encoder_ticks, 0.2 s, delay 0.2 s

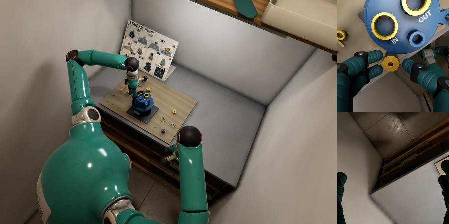R joints -6 140 76 104 -39 104 154, 325 -180 358, 0 0 -100, 0 100 0, 126, tips 0 -75 146, 12 74 147, -12 74 147. L joints 70 109 -25 124 -65 96 -57, 364 352 185, 0 0 -100, -21 -98 0, 26, tips 0 22 145, 12 -22 147, -12 -21 146. Torso joints 401. Base. Camera 72 -377 1145, 36 45 -82, 87 -49 11
1985,3644,2918,3233,1607,3228,3801,126,0,-75,146,12,74,147,-12,74,147,2848,3284,1759,3460,1310,3143,1394,26,0,22,145,12,-22,147,-12,-21,146,401,0,0,2048

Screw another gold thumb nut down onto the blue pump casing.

1985,3644,2918,3233,1607,3228,3801,126,0,-75,146,12,74,147,-12,74,147,2843,3282,1764,3458,1306,3144,1988,27,0,21,145,12,-22,146,-12,-21,146,401,0,0,2048
